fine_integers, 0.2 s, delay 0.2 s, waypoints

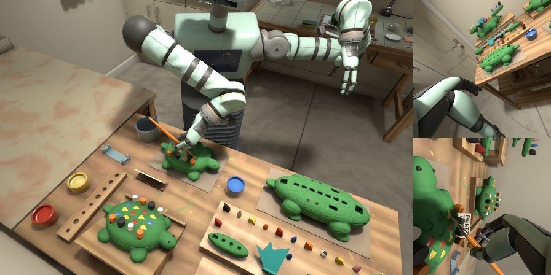R 555 -156 116, -28 -71 -65, 93 -37 0, 8, tips 13 27 105, 20 47 105, 5 48 105. L 411 359 206, 0 0 -100, -100 0 0, 81, tips 13 10 103, 18 -89 104, 3 -90 105. Base. Camera 1004 -112 632, -67 6 -74, 7 100 2
55514,-15616,11611,20588,13999,-9567,777,1290,2720,10500,2003,4737,10538,550,4777,10516,41096,35883,20620,22202,-22201,-30,8060,1277,1032,10332,1779,-8902,10427,344,-8950,10525,0,0,0

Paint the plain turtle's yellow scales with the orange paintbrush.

52966,-16460,12062,20588,13997,-9572,0,1373,3087,10451,1999,4500,10552,532,4571,10528,41075,35887,20635,22213,-22212,-24,8060,1277,1032,10332,1779,-8902,10426,344,-8950,10525,10,-36,3
